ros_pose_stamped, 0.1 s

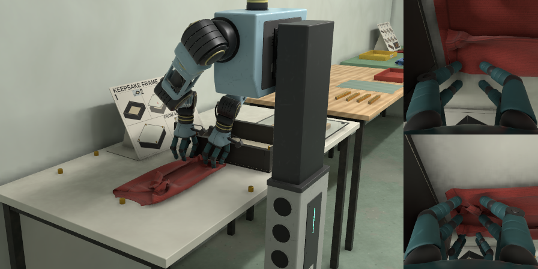R 280 -127 823, 28 0 -96, -1 100 0, 28, tips 18 -22 131, 19 22 131, -19 22 131, -19 -23 131. L 416 -127 819, 7 0 -100, 0 100 0, 28, tips 19 22 131, 19 -23 131, -19 -23 131, -19 22 131. Base. Camera -655 1277 1446, 55 -78 -30, -82 -58 0
right_pose: {position: {x: 0.2804, y: -0.1269, z: 0.8228}, orientation: {x: -0.005, y: 0.990, z: 0.000, w: 0.141}}
right_gripper: {position: 0.0283}
right_thumb: {thumb_x: 0.0184, thumb_y: -0.0222, thumb_z: 0.1310}
right_index: {index_x: 0.0186, index_y: 0.0222, index_z: 0.1312}
right_middle: {middle_x: -0.0186, middle_y: 0.0221, middle_z: 0.1314}
right_ring: {ring_x: -0.0186, ring_y: -0.0226, ring_z: 0.1311}
left_pose: {position: {x: 0.4158, y: -0.1266, z: 0.8192}, orientation: {x: -0.001, y: 0.999, z: -0.001, w: 0.034}}
left_gripper: {position: 0.0282}
left_thumb: {thumb_x: 0.0189, thumb_y: 0.0219, thumb_z: 0.1314}
left_index: {index_x: 0.0186, index_y: -0.0225, index_z: 0.1314}
left_middle: {middle_x: -0.0186, middle_y: -0.0225, middle_z: 0.1307}
left_ring: {ring_x: -0.0186, ring_y: 0.0222, ring_z: 0.1313}
base: {forward: 0.0000, left: 0.0000, turn_left: 0.000}

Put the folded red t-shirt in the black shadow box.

right_pose: {position: {x: 0.2809, y: -0.1256, z: 0.8203}, orientation: {x: -0.004, y: 0.990, z: 0.000, w: 0.142}}
right_gripper: {position: 0.0197}
right_thumb: {thumb_x: 0.0184, thumb_y: -0.0180, thumb_z: 0.1309}
right_index: {index_x: 0.0186, index_y: 0.0177, index_z: 0.1311}
right_middle: {middle_x: -0.0186, middle_y: 0.0161, middle_z: 0.1314}
right_ring: {ring_x: -0.0186, ring_y: -0.0184, ring_z: 0.1311}
left_pose: {position: {x: 0.4161, y: -0.1231, z: 0.8166}, orientation: {x: -0.002, y: 0.999, z: 0.001, w: 0.035}}
left_gripper: {position: 0.0170}
left_thumb: {thumb_x: 0.0189, thumb_y: 0.0159, thumb_z: 0.1314}
left_index: {index_x: 0.0186, index_y: -0.0170, index_z: 0.1314}
left_middle: {middle_x: -0.0186, middle_y: -0.0191, middle_z: 0.1308}
left_ring: {ring_x: -0.0186, ring_y: 0.0171, ring_z: 0.1314}
